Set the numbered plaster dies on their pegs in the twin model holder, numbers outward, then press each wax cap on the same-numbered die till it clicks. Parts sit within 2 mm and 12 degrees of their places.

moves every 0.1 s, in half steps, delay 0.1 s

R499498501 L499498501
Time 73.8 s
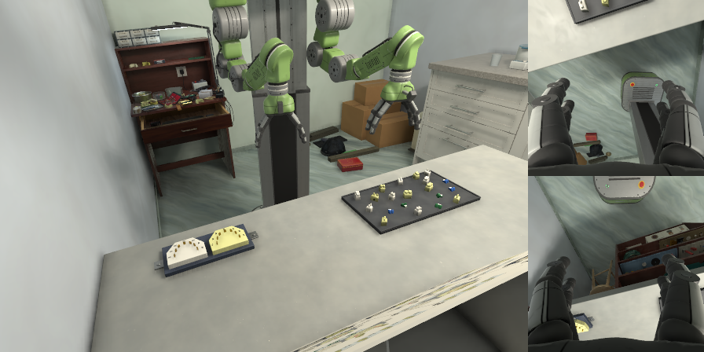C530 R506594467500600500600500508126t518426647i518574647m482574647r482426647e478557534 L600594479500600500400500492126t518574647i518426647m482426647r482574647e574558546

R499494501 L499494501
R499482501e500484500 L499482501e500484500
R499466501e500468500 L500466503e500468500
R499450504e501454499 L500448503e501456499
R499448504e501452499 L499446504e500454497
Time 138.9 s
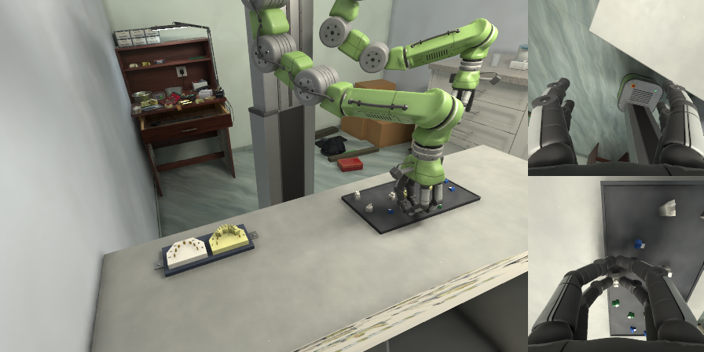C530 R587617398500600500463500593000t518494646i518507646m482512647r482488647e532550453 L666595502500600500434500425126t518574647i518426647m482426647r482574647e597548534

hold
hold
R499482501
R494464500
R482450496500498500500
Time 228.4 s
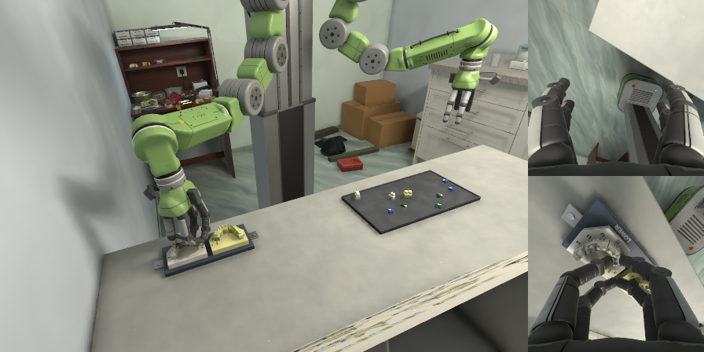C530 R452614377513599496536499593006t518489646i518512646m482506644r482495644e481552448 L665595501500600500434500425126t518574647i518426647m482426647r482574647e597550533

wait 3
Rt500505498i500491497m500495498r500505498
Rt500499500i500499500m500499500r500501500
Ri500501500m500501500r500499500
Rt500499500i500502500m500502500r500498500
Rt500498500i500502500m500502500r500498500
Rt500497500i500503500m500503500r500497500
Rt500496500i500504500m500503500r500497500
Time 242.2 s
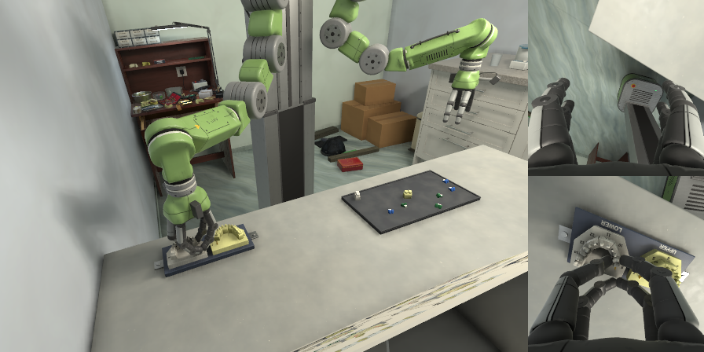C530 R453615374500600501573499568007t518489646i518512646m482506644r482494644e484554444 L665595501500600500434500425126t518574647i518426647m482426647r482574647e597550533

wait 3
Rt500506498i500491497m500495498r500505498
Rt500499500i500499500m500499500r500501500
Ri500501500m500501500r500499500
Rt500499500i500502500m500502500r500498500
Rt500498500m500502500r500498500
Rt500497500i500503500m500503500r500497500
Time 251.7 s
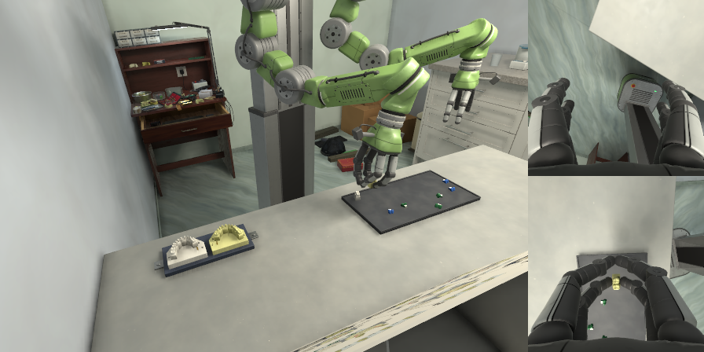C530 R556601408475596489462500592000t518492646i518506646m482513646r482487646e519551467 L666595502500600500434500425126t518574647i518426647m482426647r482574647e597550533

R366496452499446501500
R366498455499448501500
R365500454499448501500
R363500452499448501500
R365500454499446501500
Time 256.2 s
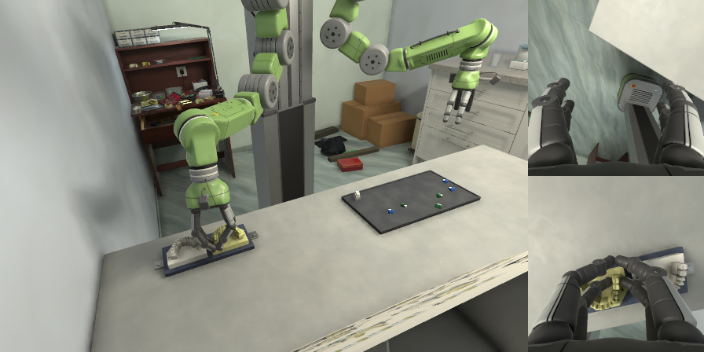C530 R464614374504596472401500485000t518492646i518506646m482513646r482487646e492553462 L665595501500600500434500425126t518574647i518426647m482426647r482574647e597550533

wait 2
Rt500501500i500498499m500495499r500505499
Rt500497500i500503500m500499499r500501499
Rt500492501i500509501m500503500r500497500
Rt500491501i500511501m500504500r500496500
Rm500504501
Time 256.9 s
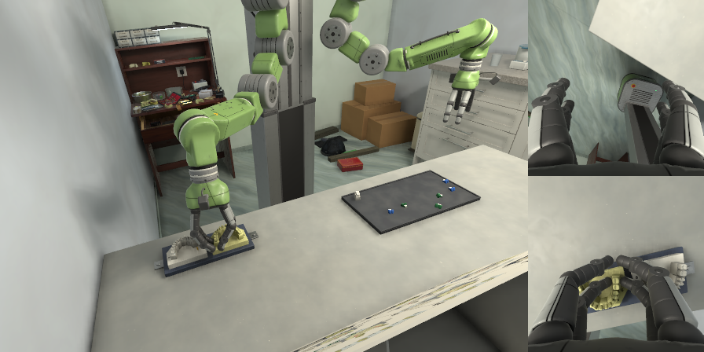C530 R464614374504596472401500485007t518487646i518510646m482514646r482486646e492553462 L666595501500600500434500425126t518574647i518426647m482426647r482574647e597550533

Rm500504500r500496500
Rm500504501
hold
Rr500500501
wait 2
R499482501r500501500
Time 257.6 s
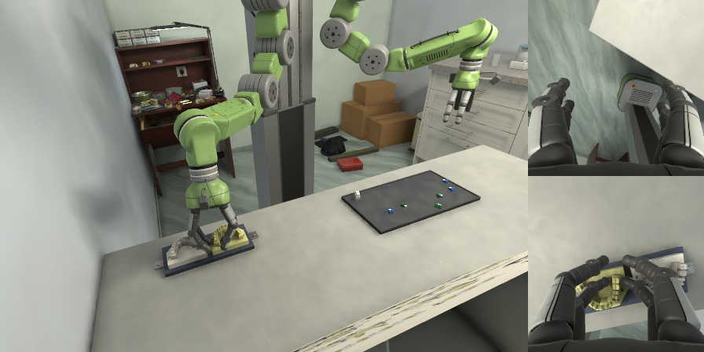C530 R464614374504596472401500485018t518483647i518517647m482517646r482482647e492553462 L666595502500600500434500425126t518574647i518426647m482426647r482574647e597550533

R501466501
R510456504500506500500m500499500
R523460514503516500500
R539470520506534500500
R551480524506552500500
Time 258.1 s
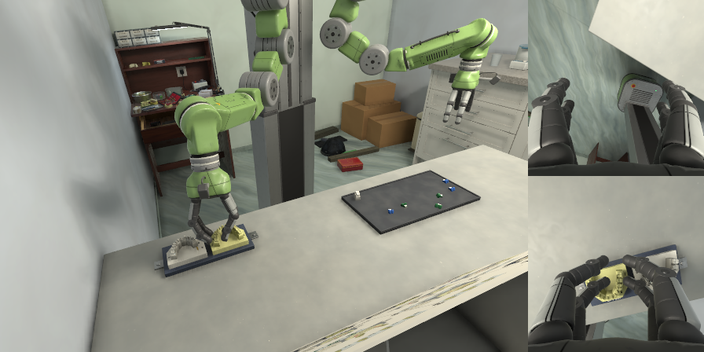C530 R466607375503596473401500490018t518483647i518517647m482518647r482483647e493552463 L665595501500600500434500425126t518574647i518426647m482426647r482574647e597550533

R560488527507564498500
R563490527508570497500
R564494528508574497500
R564496528507574496500
R566496530508572494500
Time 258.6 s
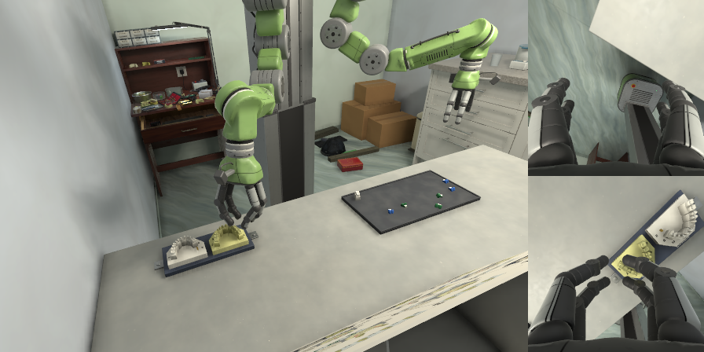C530 R481603382491598481410500544018t518483647i518517647m482517647r482483647e499552469 L666595502500600500434500425126t518574647i518426647m482426647r482574647e597550533

R567496531508574491500
R566496530505574491500
R566498530505572491500
R567500531505572491500
R569500532504574490500
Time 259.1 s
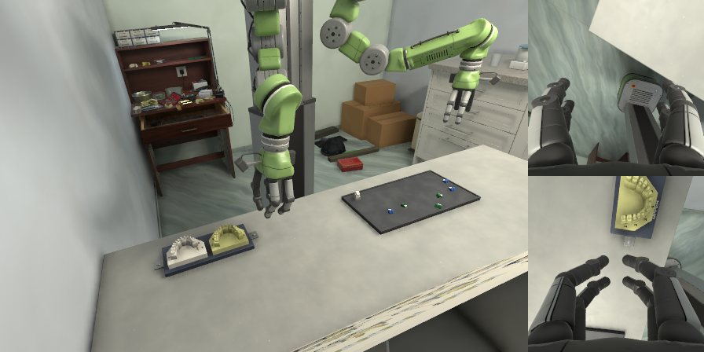C530 R498603390488599493456501590018t518483647i518517647m482517647r482483647e502553470 L666595501500600500434500425126t518574647i518426647m482426647r482574647e597550533

R569500532501574490500e507502507 Le500502500
R569498532500572489500
R570500534500572489500
R572500535500574489500
R572500535497574489500
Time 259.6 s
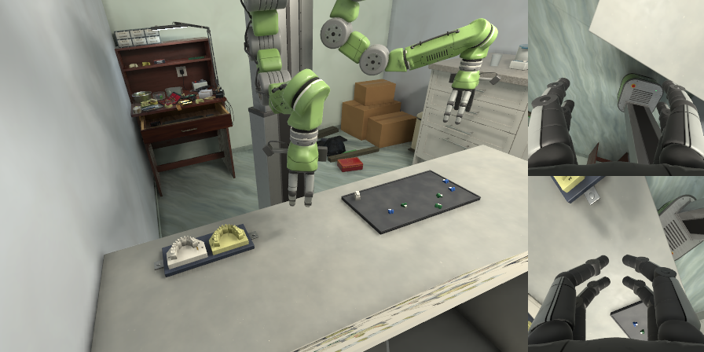C530 R517603398495600500520501598018t518483647i518517647m482517647r482483647e504555472 L666595502500600500434500425126t518574647i518426647m482426647r482574647e597550533

R572502535496574490500
R572504535494572492500
R572504535494572492500
R572504535494574492500
R573506534493574493500
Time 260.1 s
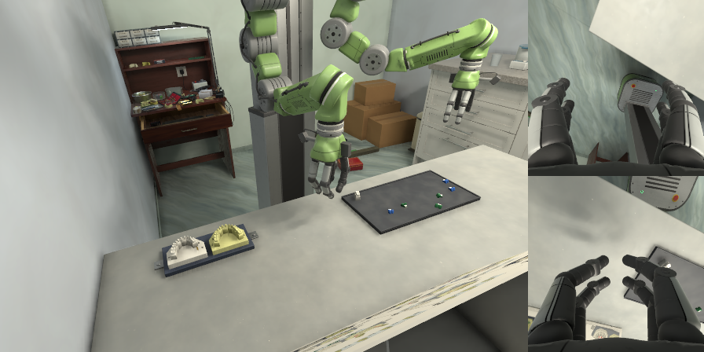C530 R536604407502600496575501566018t518483647i518517647m482517647r482483647e504560477 L666595502500600500434500425126t518574647i518426647m482426647r482574647e597550533

R570510534491572495500
R567514534491568495500
R556518528493560496500
R543520522494548497500
R526522514496530499500
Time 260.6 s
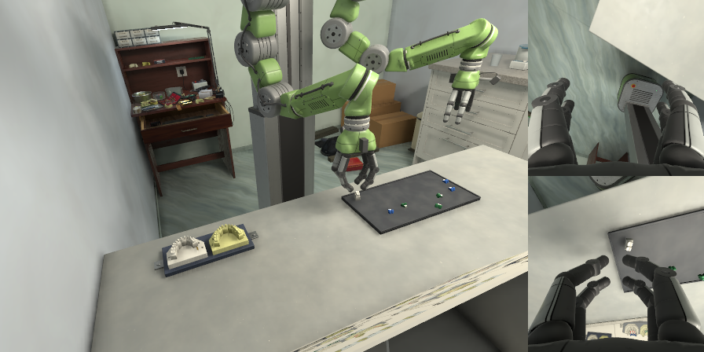C530 R554607415501599488599501511018t518483647i518517647m482517647r482483647e505566479 L666595502500600500434500425126t518574647i518426647m482426647r482574647e597550533

R513520507499514499500
R504514504
hold
hold
hold
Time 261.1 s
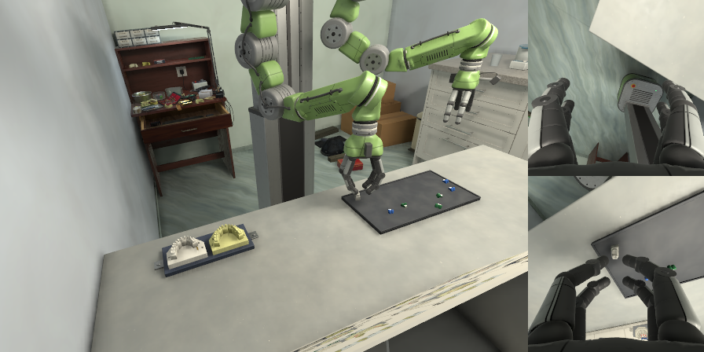C530 R558611417499599486600500496018t518483647i518517647m482517647r482483647e505567479 L666595502500600500434500425126t518574647i518426647m482426647r482574647e597550533

R497498500
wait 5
R497500500
hold
hold
hold
R499508501
R499518501
R497524500
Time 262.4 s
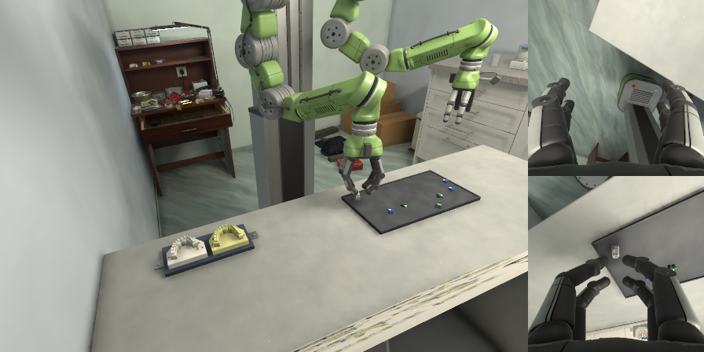C530 R558612417499599486600500496018t518483647i518517647m482517647r482483647e505567479 L666595502500600500434500425126t518574647i518426647m482426647r482574647e597550533

R497524500
R497522503
R497518503
R499514501
R499510501
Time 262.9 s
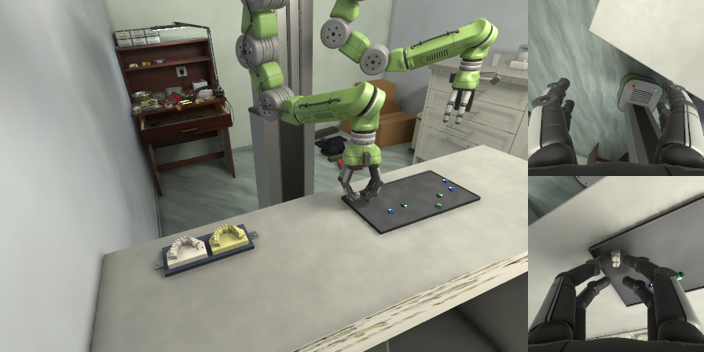C530 R558617417499599486600500496018t518483647i518517647m482517647r482483647e505568480 L666595502500600500434500425126t518574647i518426647m482426647r482574647e597550533

hold
R497500500
hold
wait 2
Rt500506500i500494500m500494500r500506500
hold
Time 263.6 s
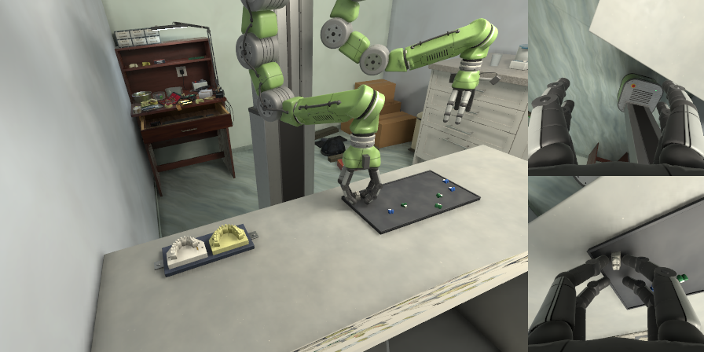C530 R557619417499599486600500496018t518483647i518517647m482517647r482483647e504569480 L666595502500600500434500425126t518574647i518426647m482426647r482574647e597550533

Rt500506500m500494500r500506500
Rt500502499i500496499m500496499r500503499
Rt500506497i500490496m500492496r500508496
R499500501t500510495i500484492m500487493r500513493
R499498501t500511495i500483492m500487494r500513494
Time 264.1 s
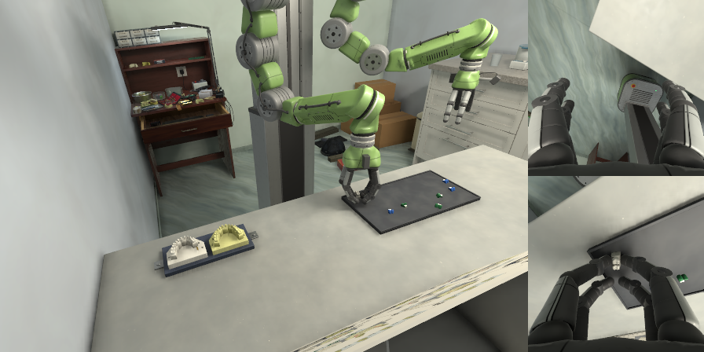C530 R557619417499599486600500496009t518488647i518513647m482510646r482490646e504569480 L666595502500600500434500425126t518574647i518426647m482426647r482574647e597550533

R499492501t500512495i500483492m500489495r500511495
R499486501i500484493
R499484501
R499488501
hold
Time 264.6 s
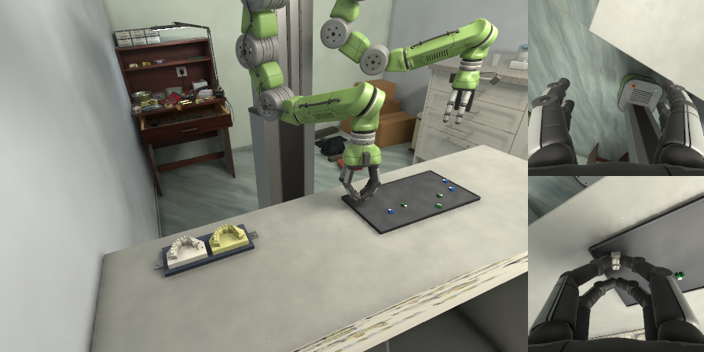C530 R557617417499599486600500496007t518488646i518512646m482506644r482494644e505568480 L666595502500600500434500425126t518574647i518426647m482426647r482574647e597550533

R497498500500502500500
hold
hold
R499482501
R497466500
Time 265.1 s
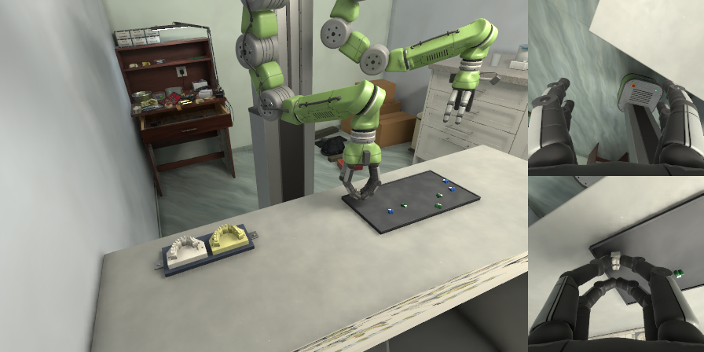C530 R557616417499599486600500496007t518488646i518512646m482506644r482494644e505568480 L666595502500600500434500425126t518574647i518426647m482426647r482574647e597550533

R486460489500498500500
R468464472500494500500
R441470452500488500500
R415478435500484500500
R394486432500480500500
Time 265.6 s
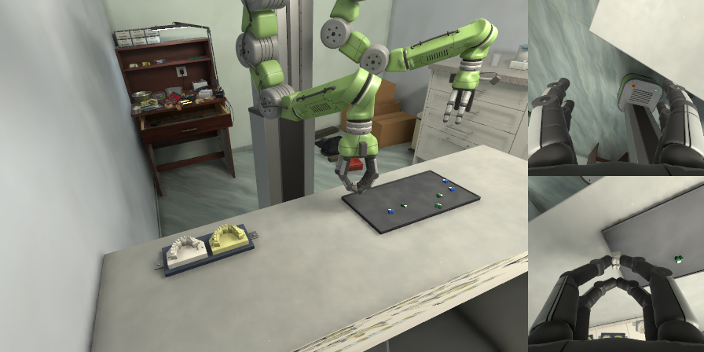C530 R551608411500599486600500500007t518488646i518512646m482506644r482494644e505566478 L666595502500600500434500425126t518574647i518426647m482426647r482574647e597550533

R384490433499478501500
R378494439499478501500
R376496445499478501500
R373496448499478501500
R372498452497478503500
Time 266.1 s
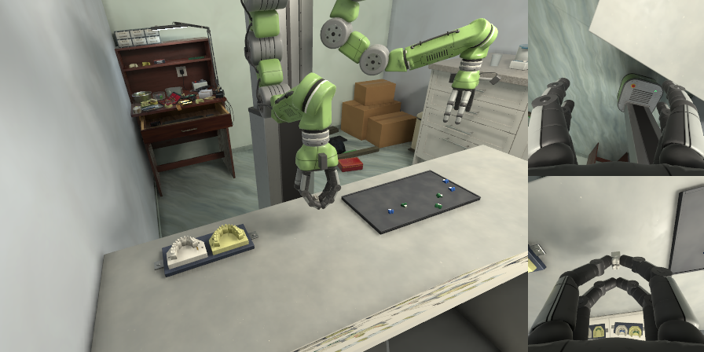C530 R522605394503599487598499519007t518488646i518512646m482506644r482494644e503565475 L666595502500600500434500425126t518574647i518426647m482426647r482574647e597550533

R370498456499480504500
R372498458500480503500
R369498458499478501500
R369500458499478501500
R370502459499478501500
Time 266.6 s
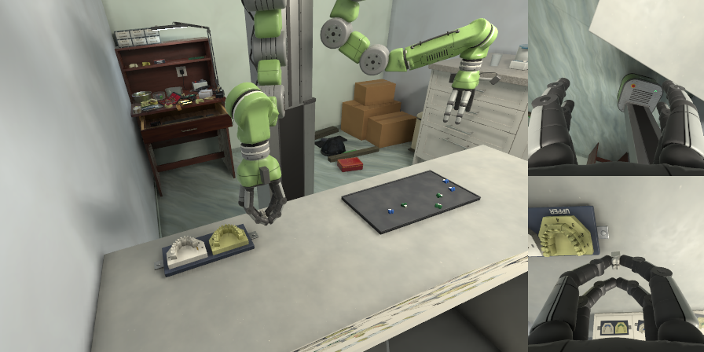C530 R490605382506599487593500538007t518488646i518512646m482506644r482494644e498562464 L666595502500600500434500425126t518574647i518426647m482426647r482574647e597550533

R375502460499480501500
R389502466497482503500
R409502471499486504500
R437504479500492503500
R461504485499496501500
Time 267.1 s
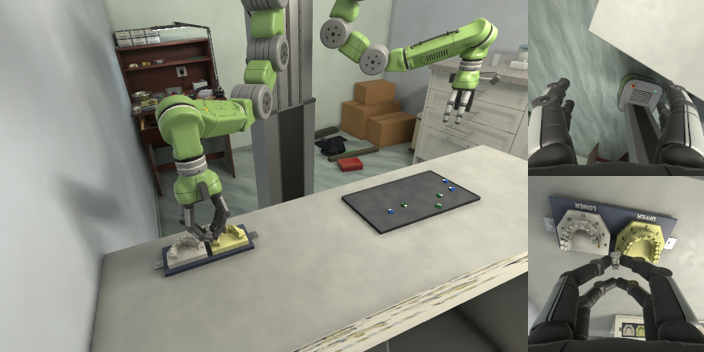C530 R460606372507599488585500553007t518488646i518512646m482506644r482494644e486557450 L665595501500600500434500425126t518574647i518426647m482426647r482574647e597550533

R483504495
hold
hold
hold
hold
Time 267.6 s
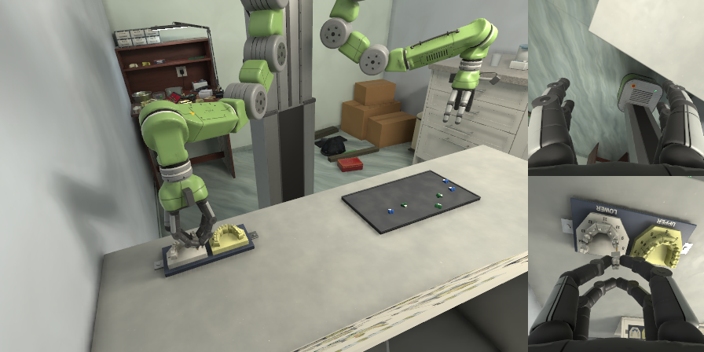C530 R455607370507599488584501554007t518488646i518512646m482506644r482494644e484555447 L665595501500600500434500425126t518574647i518426647m482426647r482574647e597550533

hold
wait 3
R503496503
hold
R500498503
hold
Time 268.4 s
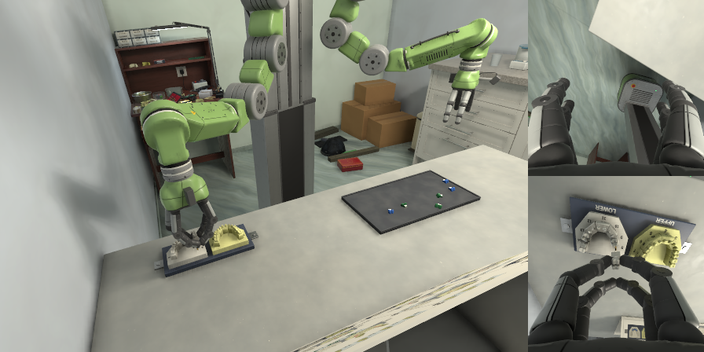C530 R455607370507599487584501554007t518488646i518512646m482506644r482494644e484555447 L665595501500600500434500425126t518574647i518426647m482426647r482574647e597550533

R500500503
R500508503
R501516501
R500518503
R499516501
R497514506
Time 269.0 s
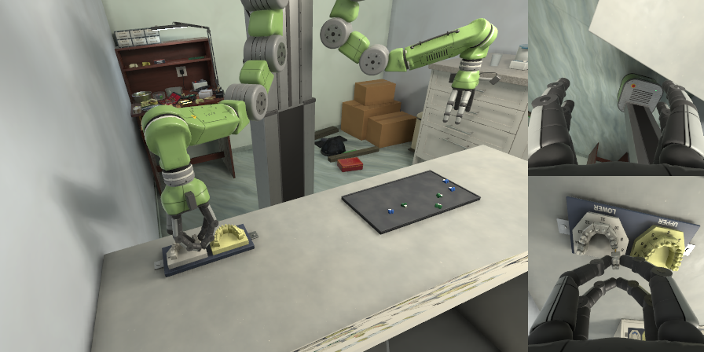C530 R455609370507599488584501554007t518488646i518512646m482506644r482494644e484556447 L665595501500600500434500425126t518574647i518426647m482426647r482574647e597550533

R497510506
R499508504
R500508503
R500510503
R500510503
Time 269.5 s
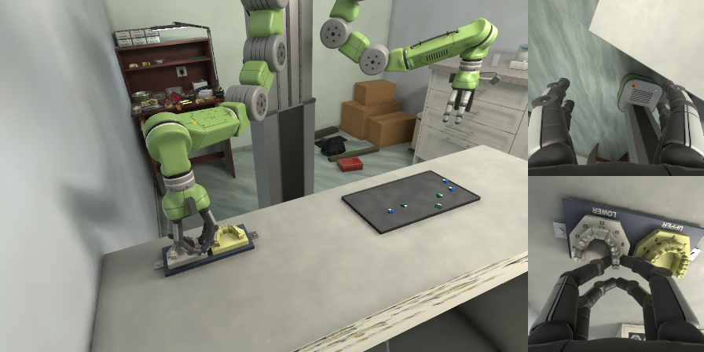C530 R455613371507599487584501554007t518488646i518512646m482506644r482494644e484557448 L665595501500600500434500425126t518574647i518426647m482426647r482574647e597550533

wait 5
Rt500506498i500492497m500495498r500505498
Rt500499500i500499500m500499500r500501500
Ri500501500m500501500r500499500
Rt500499500i500501500m500502500r500498500
Rt500498500i500502500m500502500r500498500
Rt500497500i500503500m500503500r500497500
hold
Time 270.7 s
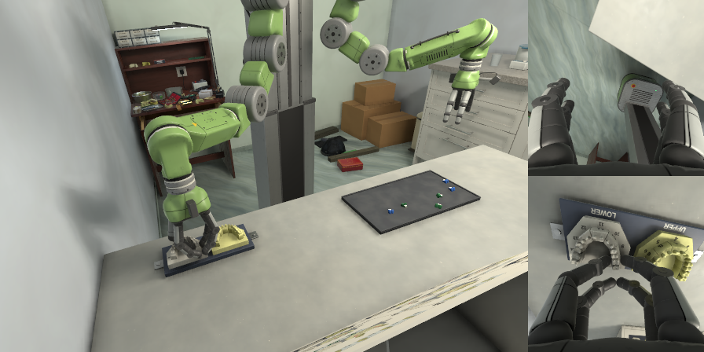C530 R455615371507599488584501554012t518486647i518514647m482508644r482492644e484557448 L665595501500600500434500425126t518574647i518426647m482426647r482574647e597550533

Rm500503500r500497500
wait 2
Rm500502501r500498501
Rm500504501r500497501
Rm500504502r500496502
Rm500504501r500496501
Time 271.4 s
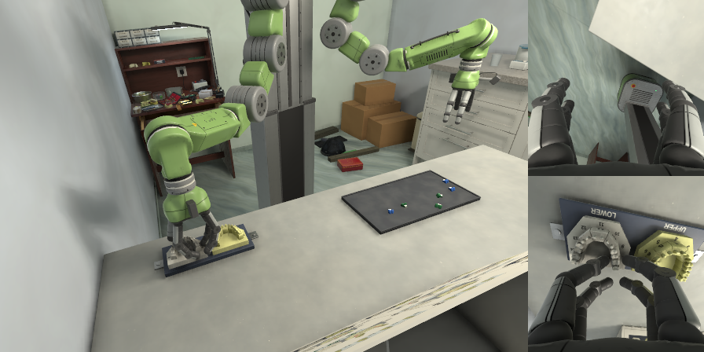C530 R455615371507599487584501554017t518484647i518516647m482513645r482487645e484557448 L665595501500600500434500425126t518574647i518426647m482426647r482574647e597550533

Rr500497501
R501492501
R501482501
R500470503
R500460503
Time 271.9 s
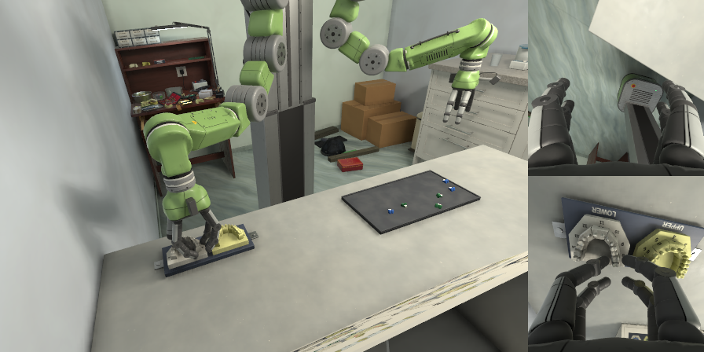C530 R455613371507599487584501554017t518484647i518516647m482516646r482484646e484557448 L665595501500600500434500425126t518574647i518426647m482426647r482574647e597550533

R499458501
R500466503
R500478503
hold
hold
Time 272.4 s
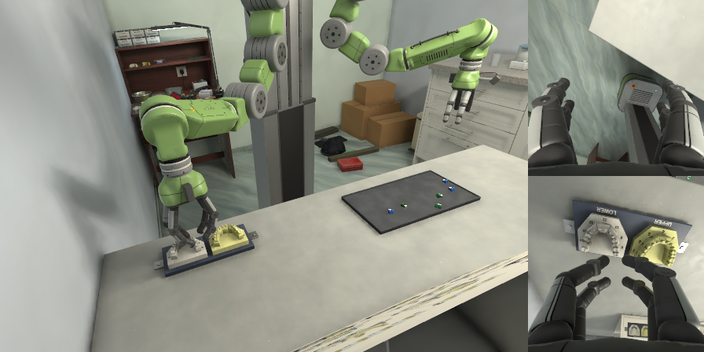C530 R455605371507599487584501554017t518484647i518516647m482516646r482484646e484555447 L665595501500600500434500425126t518574647i518426647m482426647r482574647e597550533

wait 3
Rt500497501i500503501m500503501r500496501
Rt500483505i500517505m500517505r500483505
Rt500463505i500537505m500537505r500463505
Rt500454501i500549500m500549501r500454501
Rt500462496i500542495m500542496r500458496
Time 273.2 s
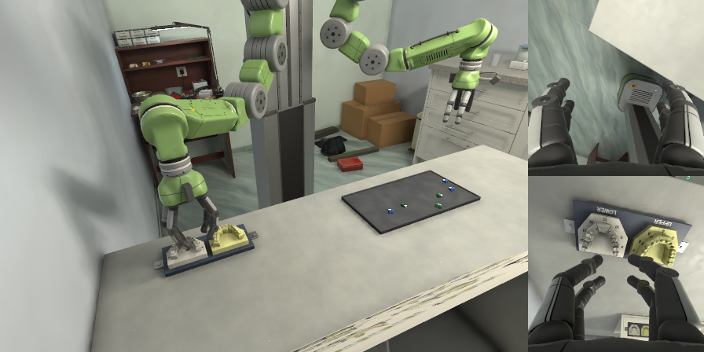C530 R455605371507599487584501554035t518474650i518525650m482525649r482475649e484555447 L665595501500600500434500425126t518574647i518426647m482426647r482574647e597550533

Rt500476494
Rt500488496
Rt500494498
hold
Rt500501500i500499500
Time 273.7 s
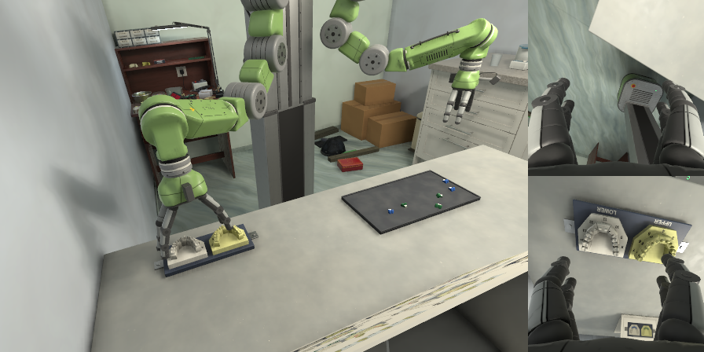C530 R455605371507599487584501554126t518426647i518573647m482573647r482427647e484555447 L665595501500600500434500425126t518574647i518426647m482426647r482574647e597550533

R504492504t500513500i500494500m500495499r500506499
R511484505t500513500i500488500m500489499r500511499
R527480509501498501500t500511500i500489500m500489500r500510500
R546480513t500507500i500489500m500489500r500511500
R567484520501498501500t500506500i500489500m500488500r500511500
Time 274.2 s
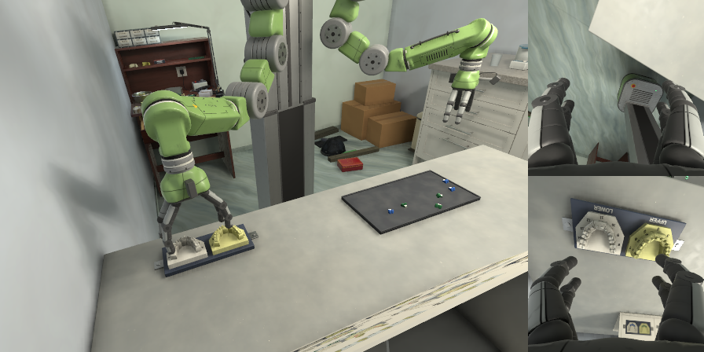C530 R457602371507599488584501554109t518438647i518563647m482563647r482436647e485555448 L665595501500600500434500425126t518574647i518426647m482426647r482574647e597550533

R584486522503496500500t500505500i500489500m500489500r500511500
R593490525504496501500t500505500i500489500m500489500r500511500
R593492525504496501500t500506500i500489497m500488497r500511498
R594496526504494501500t500507500i500489493m500488494r500511495
R595496525t500508499i500488487m500488488r500512489
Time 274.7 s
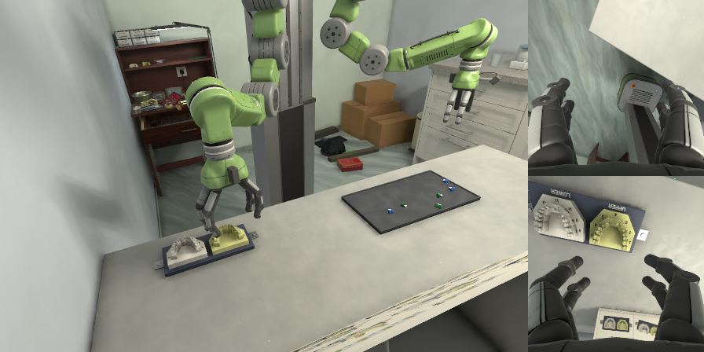C530 R478599377505599490582502557084t518447647i518547646m482547646r482452647e494557455 L666595501500600500434500425126t518574647i518426647m482426647r482574647e597550533

R594498526504496501500t500509497i500488486m500488486r500513485
R593496525504496501500t500509494i500489490m500489490r500511489
R595498525504494501500t500509491i500489496m500490495r500510494
R594498523503494500500t500510488i500490499m500490498r500510498
R594498523503496500500t500511490i500489500m500489500r500512500
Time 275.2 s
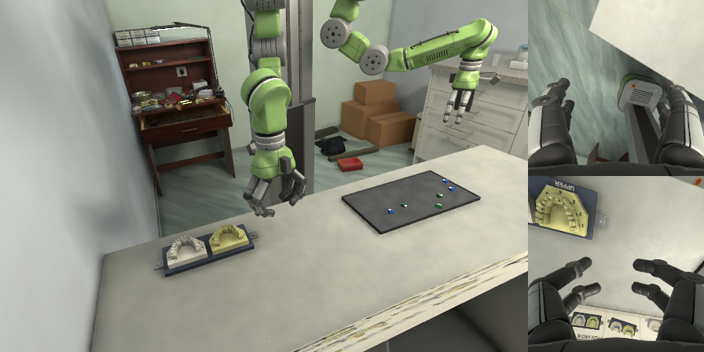C530 R503599383503600493580502560051t518461641i518528631m482528631r482471631e501559461 L666595501500600500434500425126t518574647i518426647m482426647r482574647e597550533

R593498525503496500500t500509494i500495500m500495500r500505500
R594500526504496501500t500507497i500496500m500495500r500505500
R594500526504496501500t500507499i500498500
R593500525503496500500t500506500
R593500525503494500500t500505500
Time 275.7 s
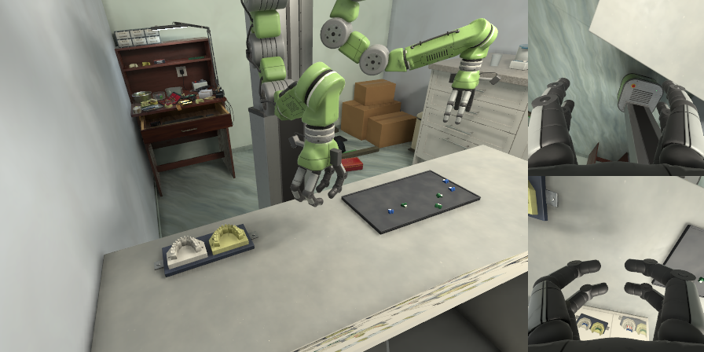C530 R528599390501600496577501563028t518475631i518519631m482518631r482481631e507559463 L666595502500600500434500425126t518574647i518426647m482426647r482574647e597550533

R594502523503494500500t500505500
R593502525504496501500t500501499i500497499m500498499r500503499
R593502525504496501500t500503498i500494497m500494497r500506497
R593502525503496500500t500501499i500499499m500499499r500502499
R594504526503496500500t500502501i500502501m500502501r500498501
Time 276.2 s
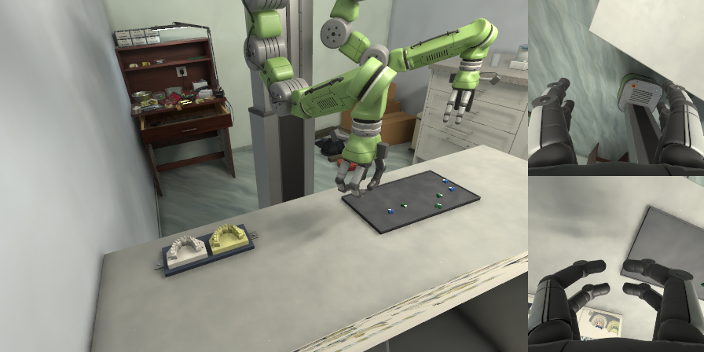C530 R552600396499600499575501566019t518480630i518516630m482516630r482484630e515558460 L666595502500600500434500425126t518574647i518426647m482426647r482574647e597550533

R593504525503496500500t500501501
R593506525503494500500
R594506523503494500500
R593510525504496501500
R591512523503496500500
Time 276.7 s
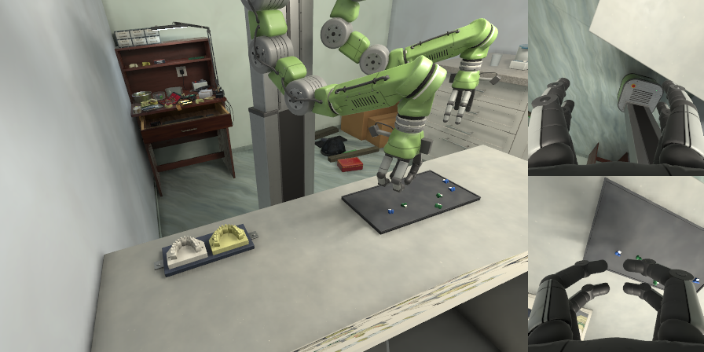C530 R577601403497600502572501570019t518482631i518517631m482517630r482483631e527557456 L666595502500600500434500425126t518574647i518426647m482426647r482574647e597550533

R587518522501496501500
R583524521501496501500
R568532518503496500500
R550538514
R530540509501498499500
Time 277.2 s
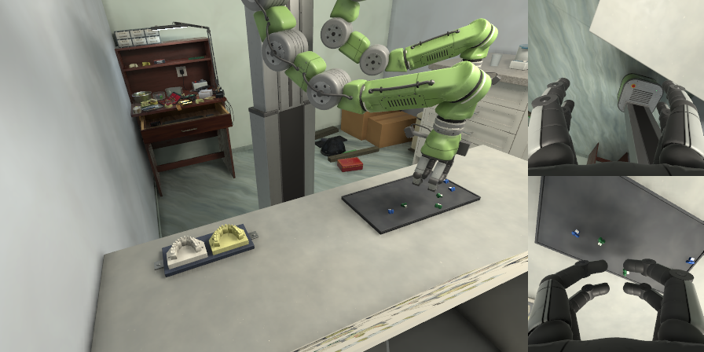C530 R599607408494600504569501572019t518482631i518517631m482517631r482483631e542552452 L666595502500600500434500425126t518574647i518426647m482426647r482574647e597550533

R514536505
R503526500
R497516500
R496508499
hold
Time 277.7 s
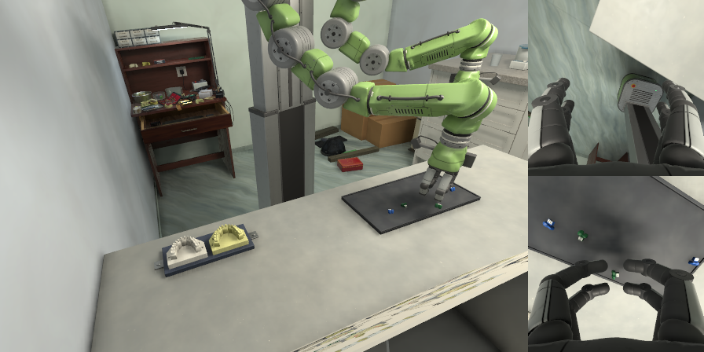C530 R604615410494600505568500573019t518482631i518517631m482517631r482483631e545552452 L666595502500600500434500425126t518574647i518426647m482426647r482574647e597550533

R497498500
hold
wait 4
R494498500
hold
hold
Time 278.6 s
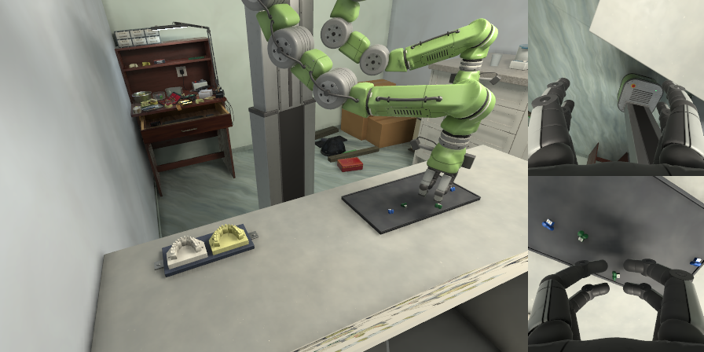C530 R604616410495600505568500573019t518482631i518517631m482517631r482483631e545552452 L666595502500600500434500425126t518574647i518426647m482426647r482574647e597550533

hold
R496506499
R494512497
R496516499
R500516503
R500514503
